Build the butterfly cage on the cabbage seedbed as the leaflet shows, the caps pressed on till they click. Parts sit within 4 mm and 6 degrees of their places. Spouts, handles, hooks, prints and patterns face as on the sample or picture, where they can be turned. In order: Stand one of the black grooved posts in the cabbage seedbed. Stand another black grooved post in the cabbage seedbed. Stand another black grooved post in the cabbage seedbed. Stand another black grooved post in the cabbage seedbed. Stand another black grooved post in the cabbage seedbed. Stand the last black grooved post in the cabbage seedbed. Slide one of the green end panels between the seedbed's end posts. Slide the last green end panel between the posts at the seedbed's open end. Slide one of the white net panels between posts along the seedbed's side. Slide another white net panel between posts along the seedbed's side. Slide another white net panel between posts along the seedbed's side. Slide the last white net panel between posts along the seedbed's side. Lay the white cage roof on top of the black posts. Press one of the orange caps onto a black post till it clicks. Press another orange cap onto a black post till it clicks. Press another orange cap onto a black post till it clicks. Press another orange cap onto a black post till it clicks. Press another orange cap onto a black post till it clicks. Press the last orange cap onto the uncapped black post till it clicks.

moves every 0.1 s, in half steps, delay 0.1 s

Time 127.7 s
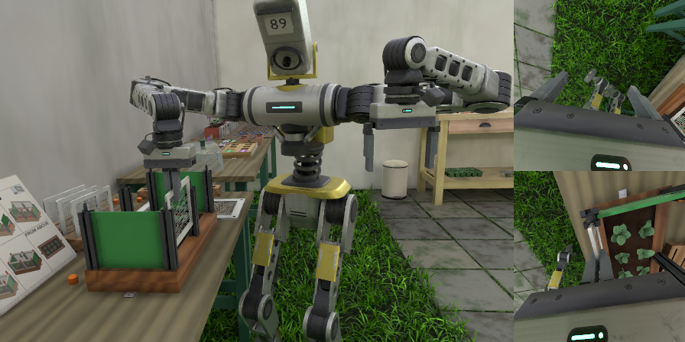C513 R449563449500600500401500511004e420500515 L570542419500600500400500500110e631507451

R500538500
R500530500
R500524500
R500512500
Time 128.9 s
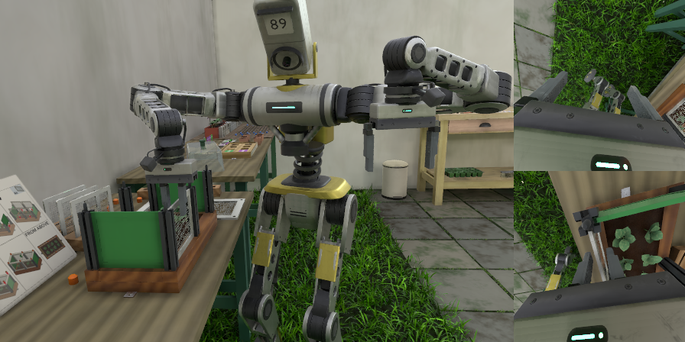C513 R449571449500600500401500511026e419504514 L570542419500600500400500499110e631508451

hold
hold
hold
hold
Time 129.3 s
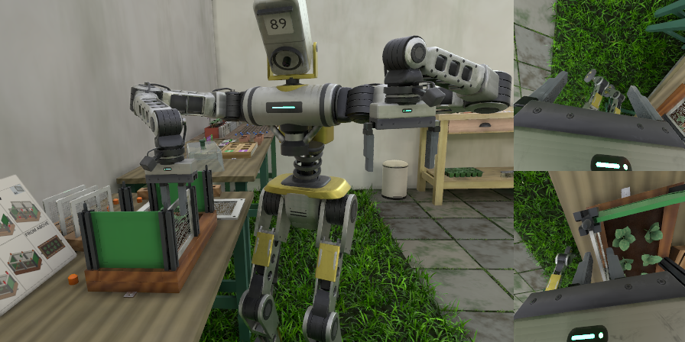C513 R449571449500600500401500511026e420504514 L570542419500600500400500500110e631507451

R500486500
R500470500
R499454501
R496446504
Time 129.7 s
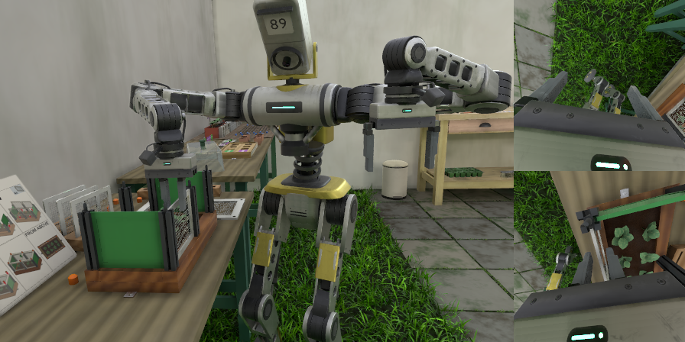C513 R449567449500600500401500511026e420503514 L570542419500600500400500500110e631507451

R481436515
R461434529501502499500
R438450545500504500500
R422470557500504500500
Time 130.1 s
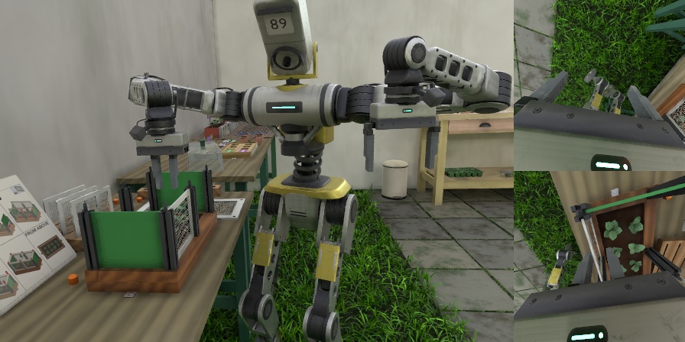C513 R443553453500600500401500512026e418497519 L570542419500600500400500500110e631507451

R413488563500506500500e468498577
R410496562500506500500
R412502564501506499500
R412504564503506500500
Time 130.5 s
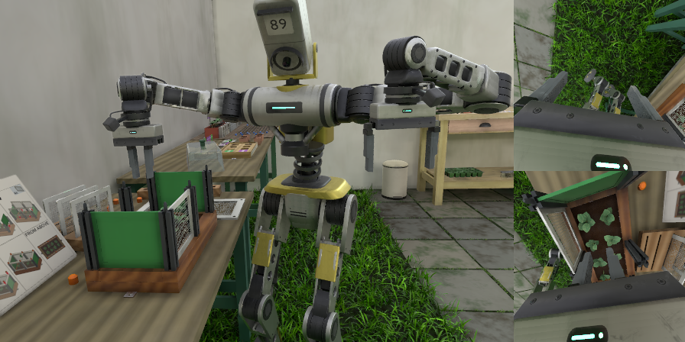C513 R427551465500600499401500516026e411497535 L570542419500600500400500500110e631508451

R412504564501506501500
R412502564
R412502564500504500500
R412502561500506500500
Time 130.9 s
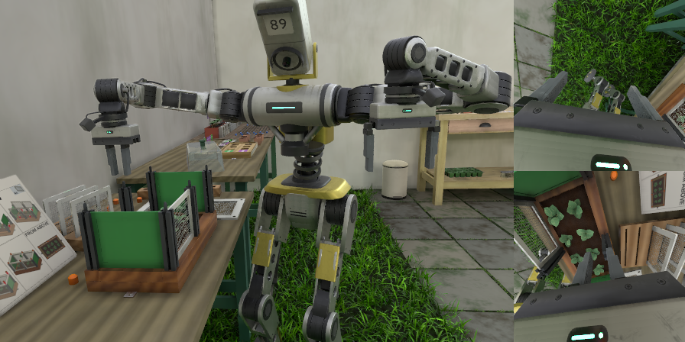C513 R406551480500600500402500519026e407501550 L570542419500600500400500500110e631508451

R410502562501506501500e500508552
R412502564501506501500e502506545
R413502563500506500500e502508537
R415506561500506500500
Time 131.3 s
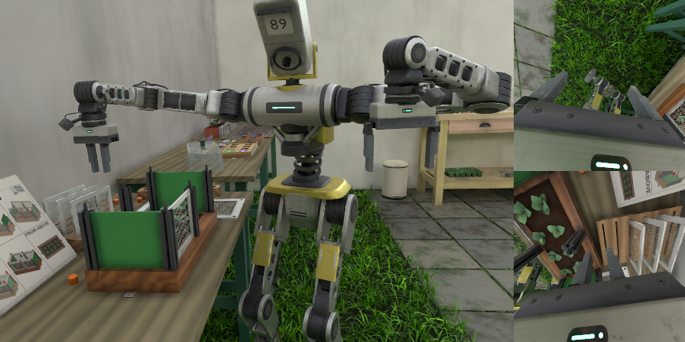C513 R387552494500600500403500524026e407503561 L570542419500600500400500500110e631508451

R418512558501504501500
R423520556501504501500
R435536548501504501500
R449548537500504500500
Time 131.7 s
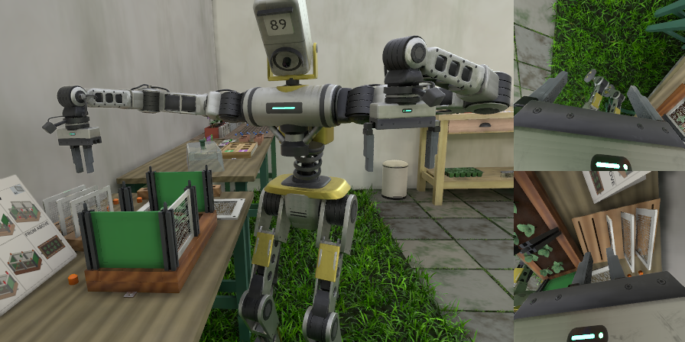C513 R370555506500600500404500527026e407506567 L570542419500600500400500499110e631508451

R470544520
R486532508
R497518503
R500510500
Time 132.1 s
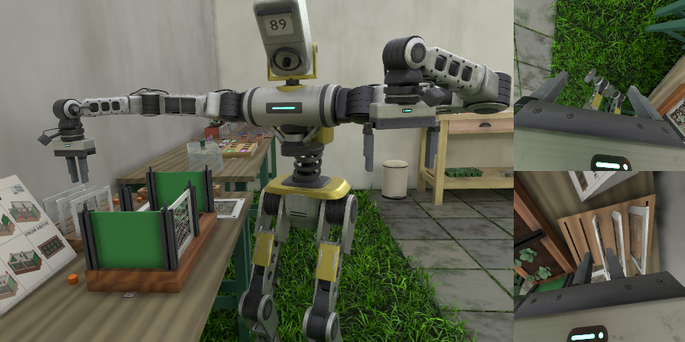C513 R364564510501600500404500528026e407508567 L570542419500600500400500499110e631508451

hold
hold
hold
R501508499
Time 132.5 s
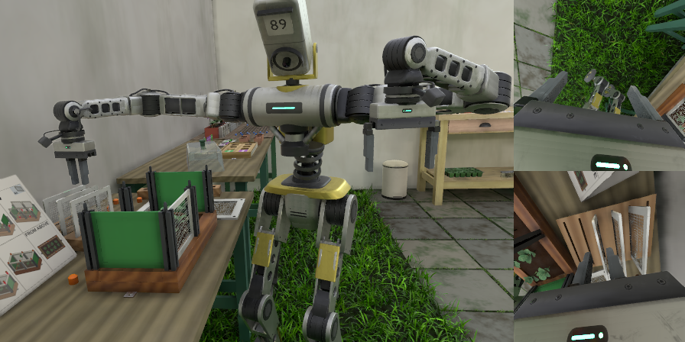C513 R364564510500600500404500528026e407509568 L570542419500600500400500500110e631508451

R501520499499502501500
R500538500
R500550500
R500556500
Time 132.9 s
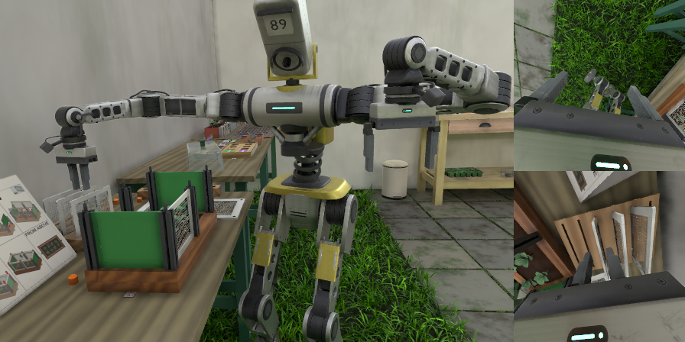C513 R364570510500600500404500529026e407510568 L570542419500600500400500500110e631508451

R500554500
R500542500
R500528500
R500514500
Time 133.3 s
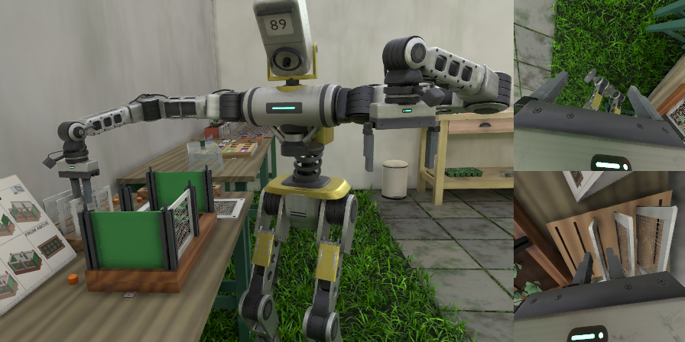C513 R364580509500600500404500529026e406513567 L570542419500600500400500500110e631508451

hold
hold
R500498500500500500474
hold
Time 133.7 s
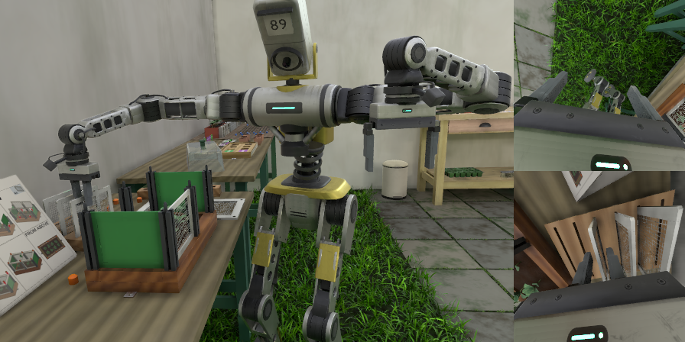C513 R364581510500600500404500529026e406513567 L570542419500600500400500500110e631508451

hold
hold
hold
hold
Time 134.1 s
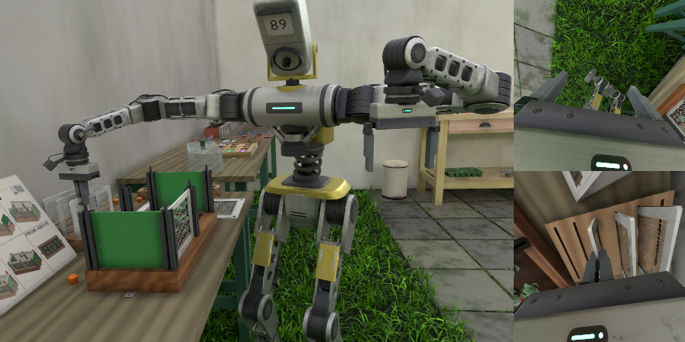C513 R364581510500600500404500529004e406513567 L570542419500600500400500500110e631508451

R500486500
R500472500e501486501
R500456500
R500446500
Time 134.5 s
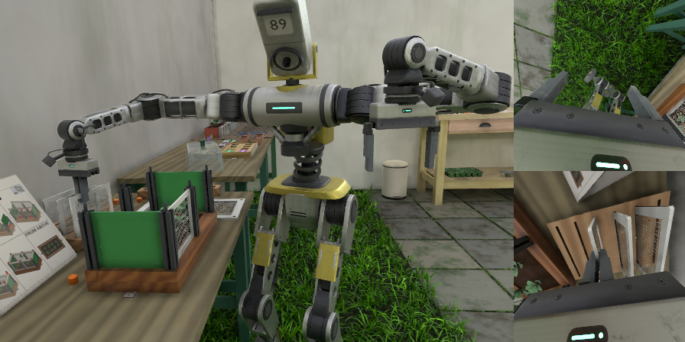C513 R364577510500600500404500529004e406512567 L570542419500600500400500500110e631508451

R501436499
R504430499
R514416498
R530406497
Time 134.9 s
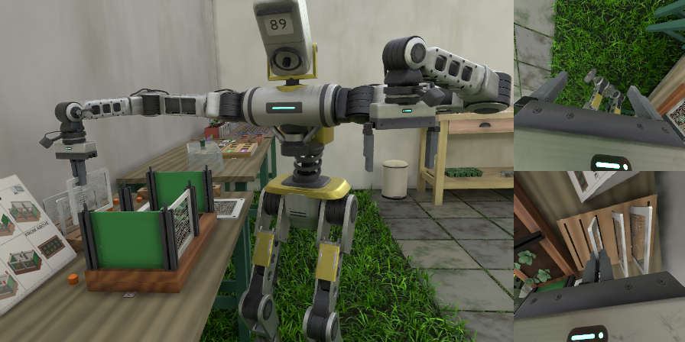C513 R365565509500600500404500529004e407509568 L570542419500600500400500500110e631508451

R545404493500498500500
R560412490501496499500
R571422488501494499500
R581428487
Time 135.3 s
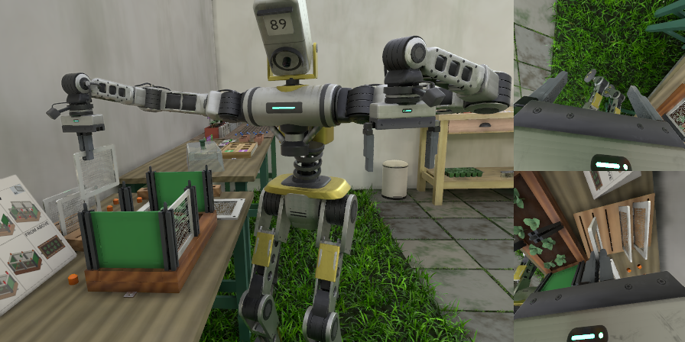C513 R375543508500600500404500528004e408505570 L570542419500600500400500499110e631508451

R587434487500496500500e504480504
R590440487500494500500e503478497
R592446484501494499500e503478494
R597450483500494497500
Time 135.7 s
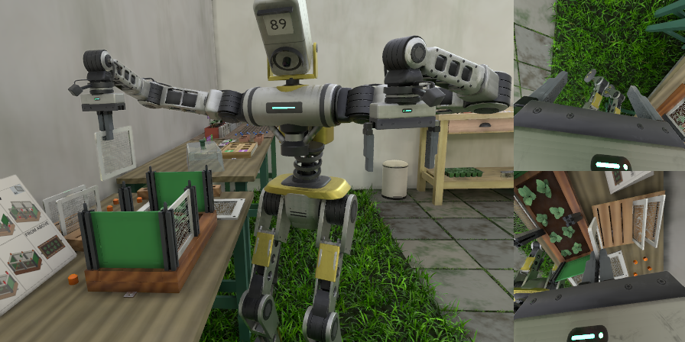C513 R394530505499600500403499524004e408501571 L570542419500600500400500500110e631508451

R600456483500494497500
R602464483500494500500
R605472483500494500500
R607480482500494497500
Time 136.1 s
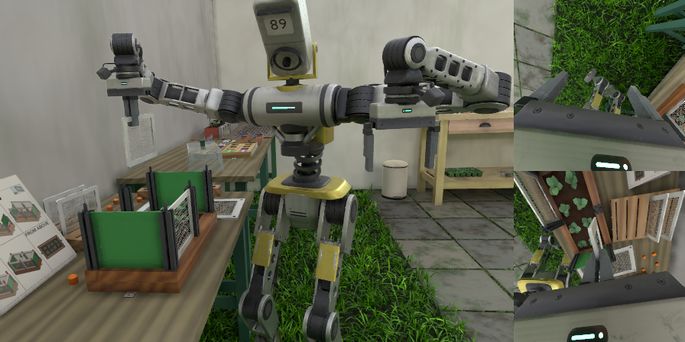C513 R415521502498600500402498520004e409497568 L570542419500600500400500500110e631508451

R607488482500494497500e505468470
R607496482500494497500e508464465
R604506482500494497500
R597516483500494497500
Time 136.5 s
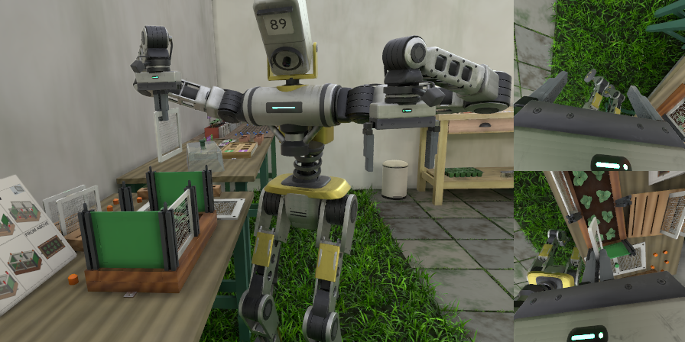C513 R434519499499600500401499516004e410490561 L570542419500600500400500500110e631508451

R582534485500494497500
R565546488
R540544493499498499500
R519534496
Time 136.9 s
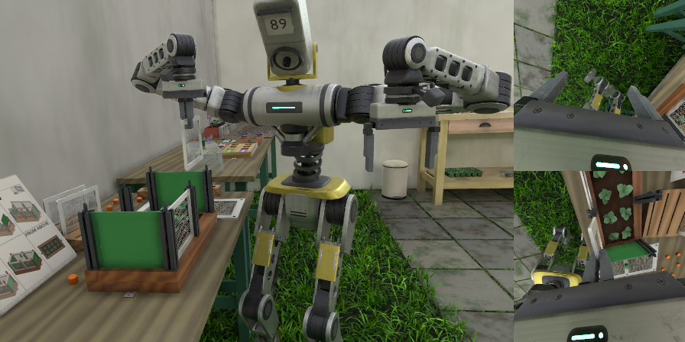C513 R453526496499600500401499512004e411487553 L570542419500600500400500500110e631508451

R504520499
R500510500
hold
hold
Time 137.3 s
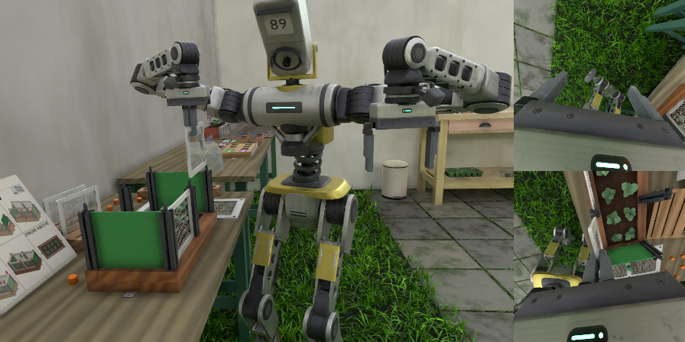C513 R454530496500600499401500512004e411488552 L570542419500600500400500500110e631508451

hold
R500508500
R500518500501498499500
R500524500
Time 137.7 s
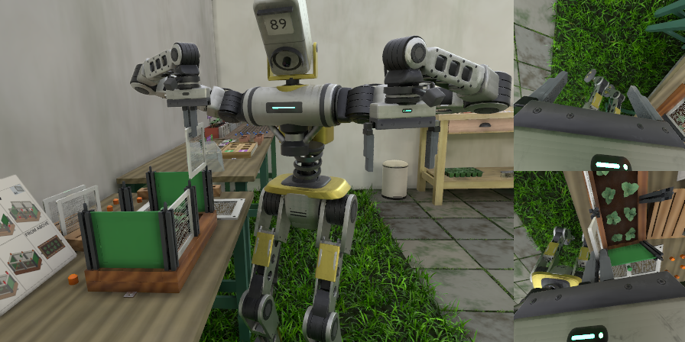C513 R454531496500600500401500512004e410488552 L570542419500600500400500500110e631508451

R500522500
R500520500e498502504
R500518500
R500516500
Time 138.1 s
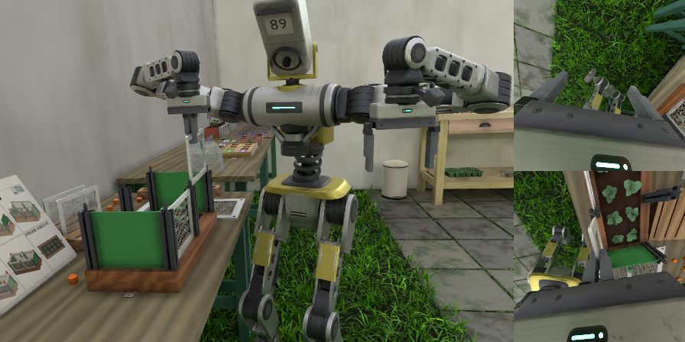C513 R454536496500600500401500511004e410490552 L570542419500600500400500499110e631508451

R500516500
R500510500
R500504500
hold
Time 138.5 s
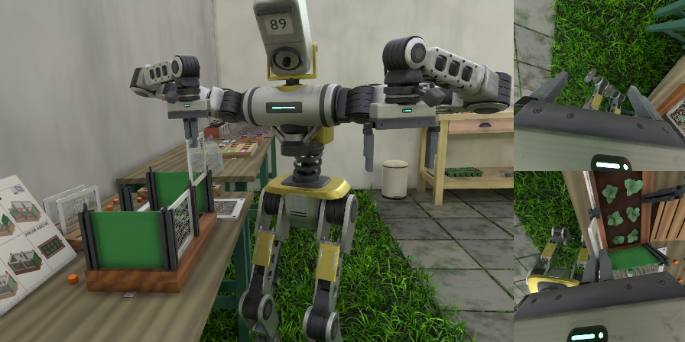C513 R454538496500600500401500511004e410491552 L570542419500600500400500499110e631508451

hold
R500512500
R500526500
R500542500
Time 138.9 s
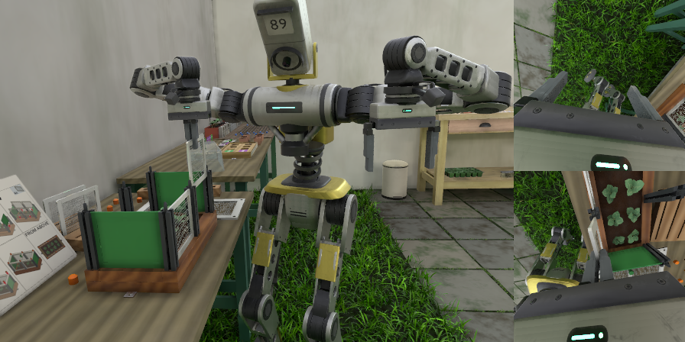C513 R454540496500600500401500511004e409491552 L570542419500600500400500500110e631508451

R500550500
R500556500
R500556500
R500556500
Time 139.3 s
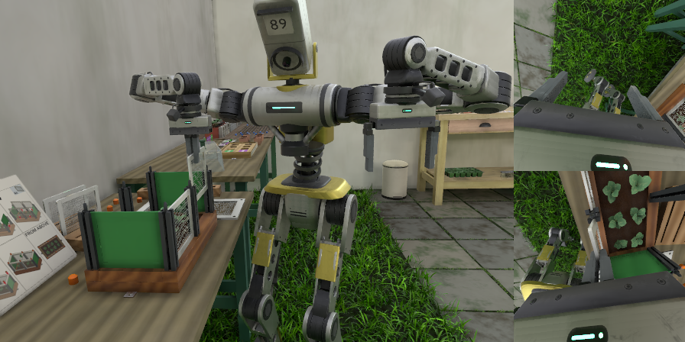C513 R454551496500600500401500511004e408495552 L570542419500600500400500500110e631508451

R500554500e496514498
R500554500
R500552500
R500546500
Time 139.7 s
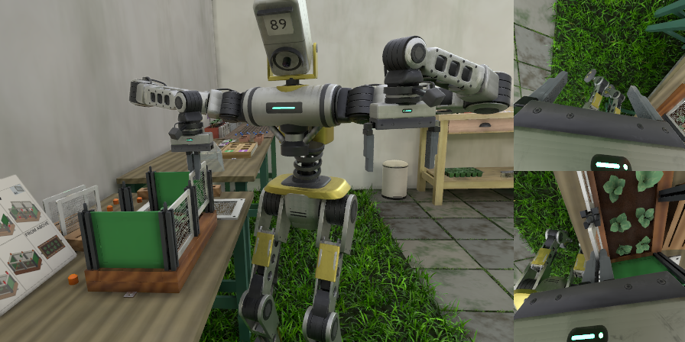C513 R454563496500600500401500511004e407499551 L570542419500600500400500500110e631508451

R500538500
R500530500
R500524500
R500514500
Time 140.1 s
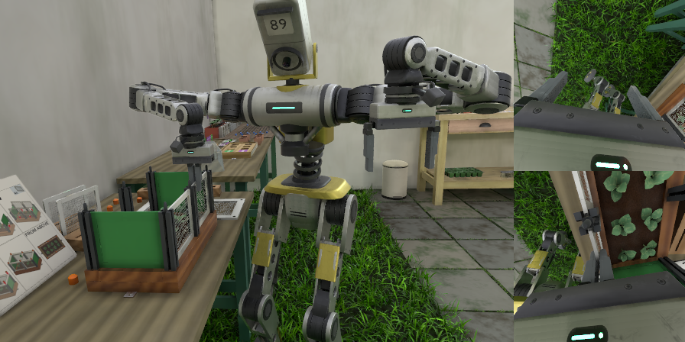C513 R454570496500600500401500511004e407503549 L570542419500600500400500500110e631508451

hold
hold
R500506500
R500502500500500500522
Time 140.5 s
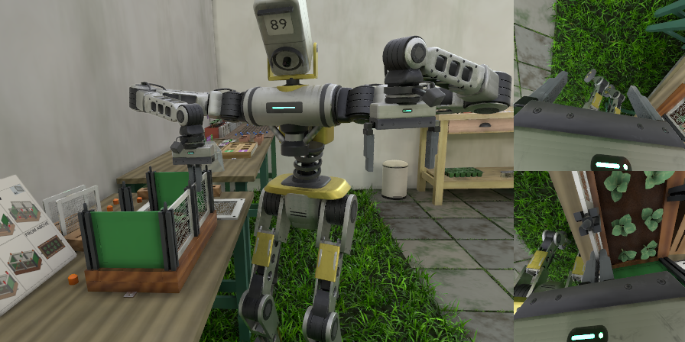C513 R454570496500600500401500511004e407503549 L570542419500600500400500500110e631508451

R500500500
hold
R500498500
hold
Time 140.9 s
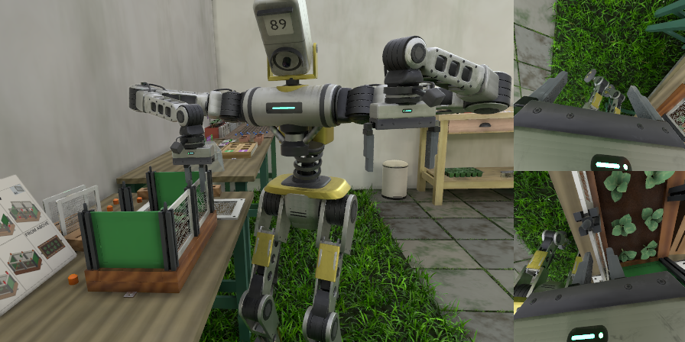C513 R454571496500600500401500511026e407503549 L570542419500600500400500499110e631508451

hold
R500484500
R500468500
R496452501
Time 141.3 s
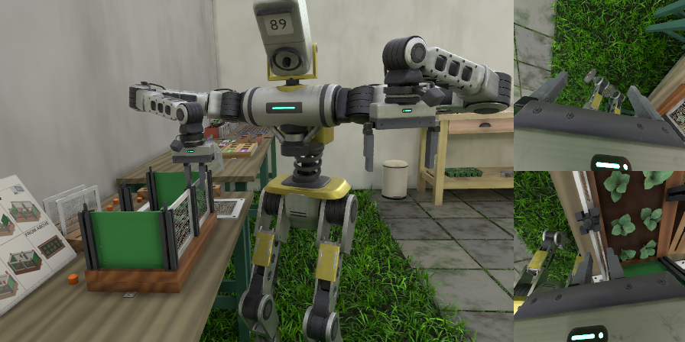C513 R454568496500600500401500511026e407503549 L570542419500600500400500500110e631508451

R487446504500502500500
R455452507
R419464513500504500500e499504569
R398476520500506500500
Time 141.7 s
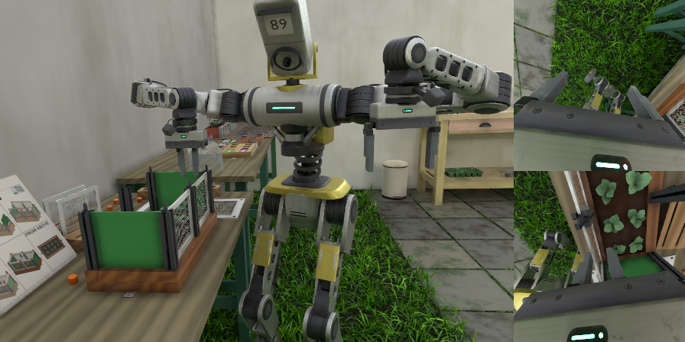C513 R448558497500600500401500512026e407500555 L570542419500600500400500500110e631508451

R390486521500506500500
R389494519501506501500
R388496518501506501500
R386496519
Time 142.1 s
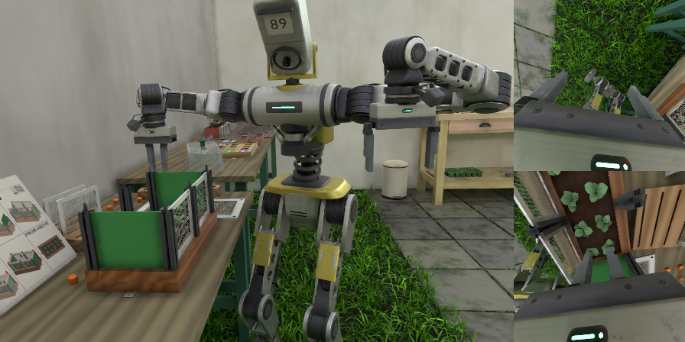C513 R424555501500600500401500517026e407505570 L570542419500600500400500500110e631507451

R386496519500504500500
R386498519501506501500
R386498519501506501500
R388496518500506503500
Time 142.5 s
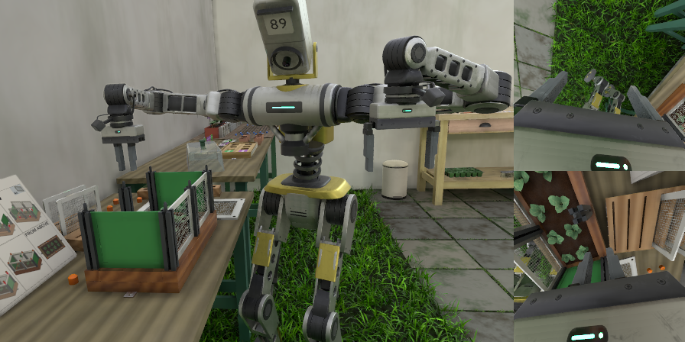C513 R400554505501600500402501521026e409508576 L570542419500600500400500500110e631507451

R388494518500506503500e499492490
R388496518501506501500e498488483
R388496518500506500500e494490470
R392504517501504501500e493490460
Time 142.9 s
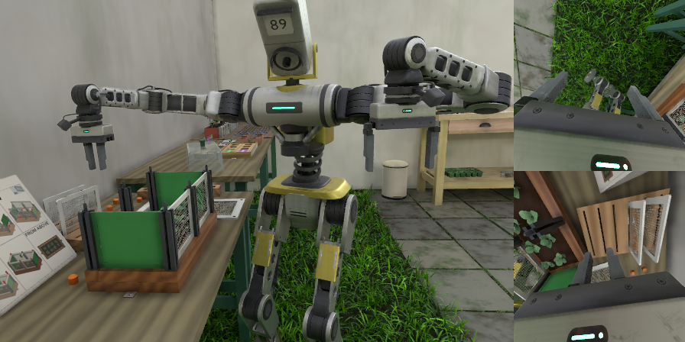C513 R376553509501600500403501525026e408507574 L570542419500600500400500499110e631508451

R399512515500504503500e491488453
R412528512500504503500e494500456
R428542511500504503500e493504455
R455546504e497506467
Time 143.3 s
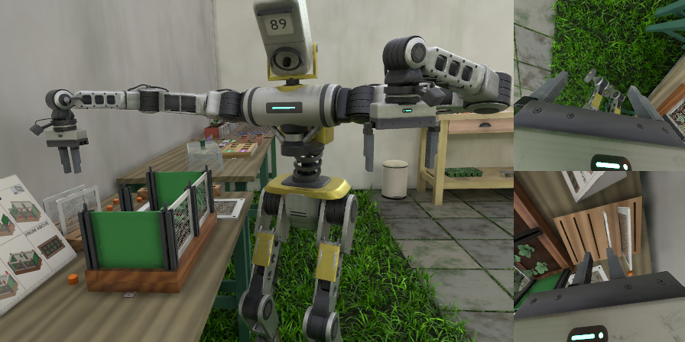C513 R356557513501600500404501528026e407506565 L570542419500600500400500499110e631508451

R479536498e498510486 Le501496504
R494520497
R499510499
hold
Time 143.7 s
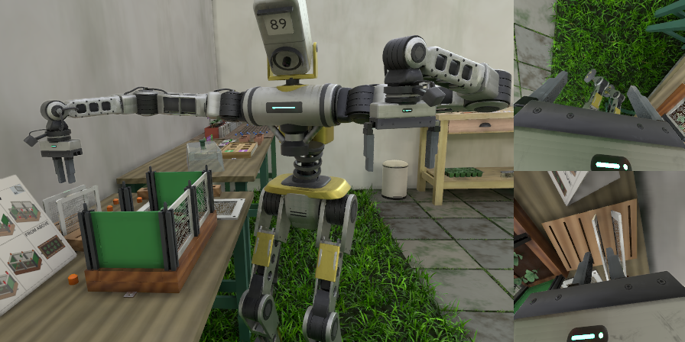C513 R352564513500600500404500529026e406507561 L570542419500600500400500500110e631507451

hold
R500500500
hold
hold
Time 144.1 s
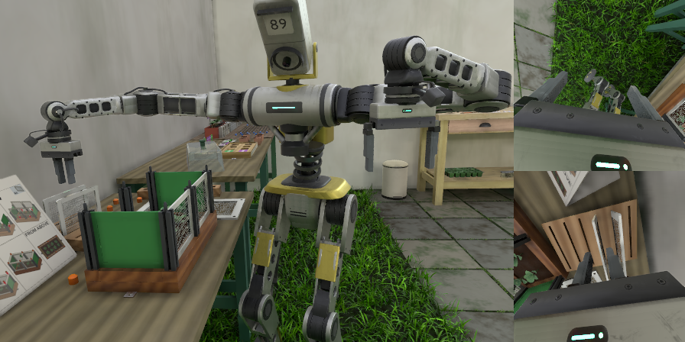C513 R352564513500600500404500529026e406507561 L570542419500600500400500500110e631507451

R500510500
R500522500
R501538501499502499500
R500550500
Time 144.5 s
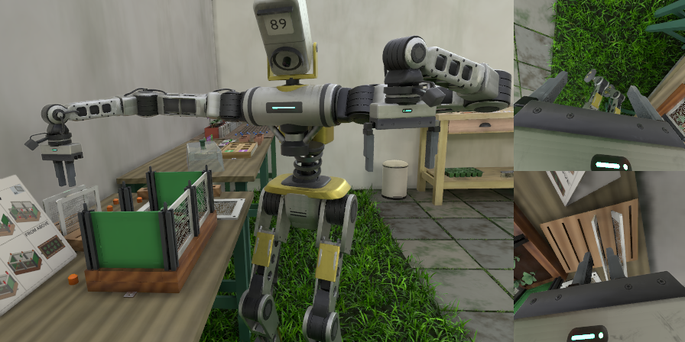C513 R352567513500600500404500529026e406508561 L570542419500600500400500500110e631507451

R500556500
R501554499
R501542499
R500528500
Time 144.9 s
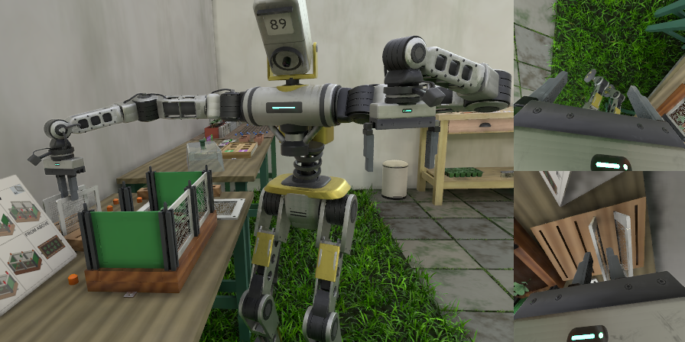C513 R352579513501600500404501529026e406512560 L570542419500600500400500500110e631507451

R500514500
hold
hold
R500498500500500500474
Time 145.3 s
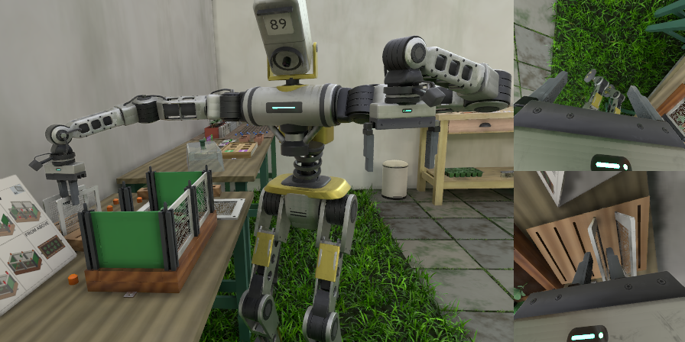C513 R352581513501600500404501529026e406513560 L570542419500600500400500500110e631507451

hold
hold
hold
hold
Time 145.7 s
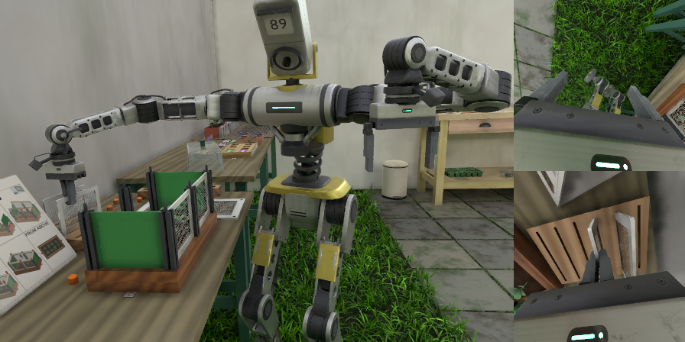C513 R352581513501600500404501529004e406513560 L570542419500600500400500500110e631507451

hold
R500488500
R500472500
R500456500
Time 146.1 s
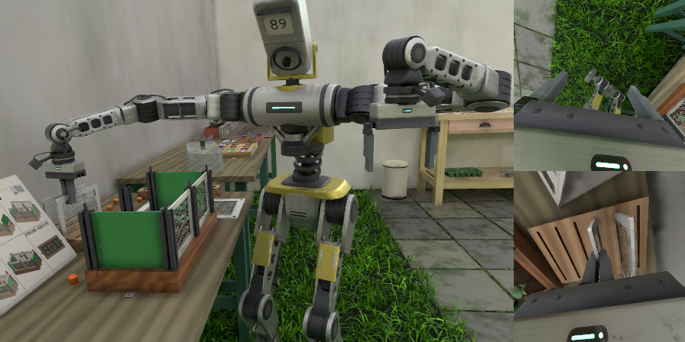C513 R352579513501600500404501529004e406513560 L570542419500600500400500500110e631507451

R500446500
R501438499
R504432493
R516420479500498500500
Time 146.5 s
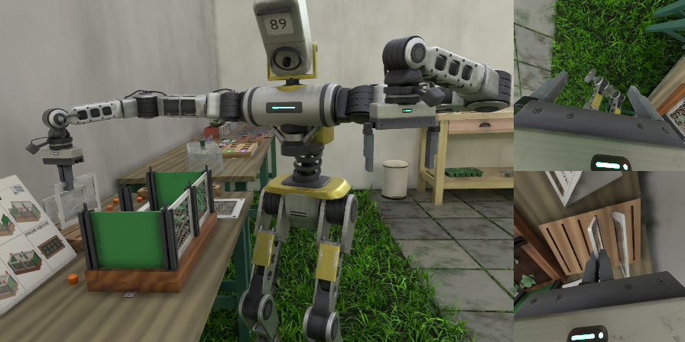C513 R352568513500600500404501529004e406510561 L570542419500600500400500500110e631507451

R528412465
R540414454500496500500
R545420446500494500500e505464479
R550426439500494500500
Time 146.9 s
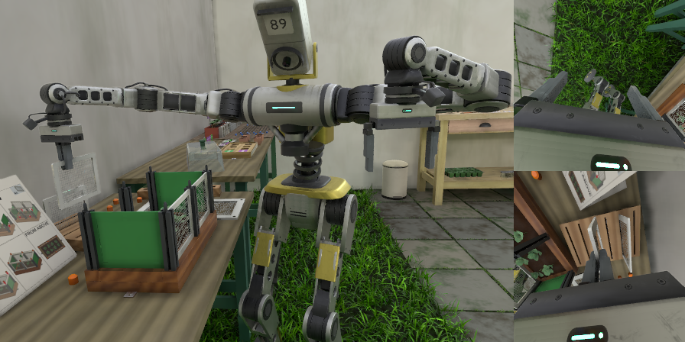C513 R359550505500600499404500527004e406504560 L570542419500600500400500499110e631507451

R554430435500494500500
R556436434501494499500
R557438432500494500500
R562448428500494500500
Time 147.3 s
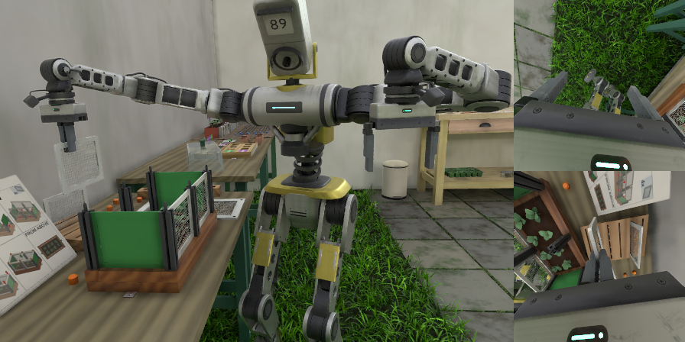C513 R370535492500600500403500523004e408497552 L570542419500600500400500500110e631507451

R563456424500494500500
R566468421500494500500
R567476420500492500500
R567488420499492499500
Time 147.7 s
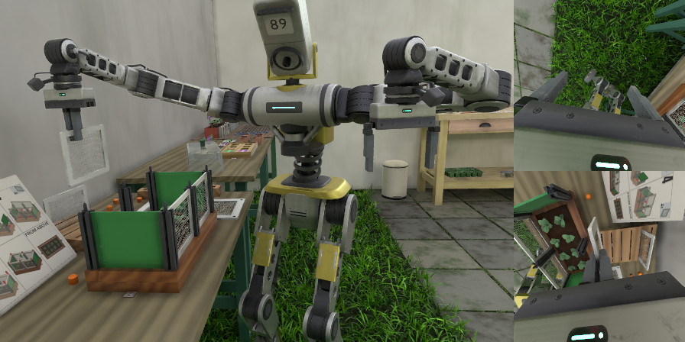C513 R384526475500600500402500518004e411492541 L570542419500600500400500500110e631507451

R566496421499494499500e526484440
R562508425500494500500
R554514435500494500500
R535520456
